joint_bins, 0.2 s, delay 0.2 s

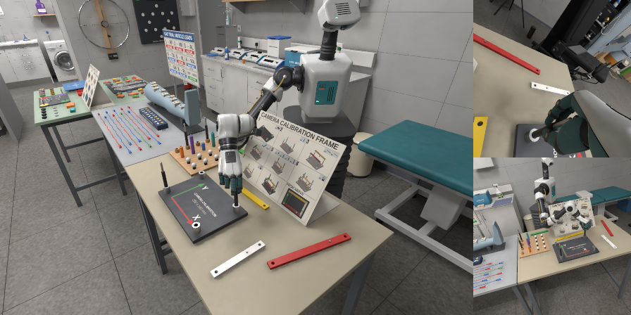R joints 29 38 111 43 -91 4, 528 -371 917, 1 -1 -100, 98 18 0, 4, tips 17 40 124, 22 59 123, 4 59 122, -10 40 66, -21 39 60. Torso joints 277. Base. Camera 1226 -295 1466, -85 -8 -52, -8 100 -4

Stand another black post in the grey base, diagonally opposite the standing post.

128 128 128 128 128 128 0 128 120 132 129 132 129 127 132 130 128 128 128 128 128 128 128 128 128 128
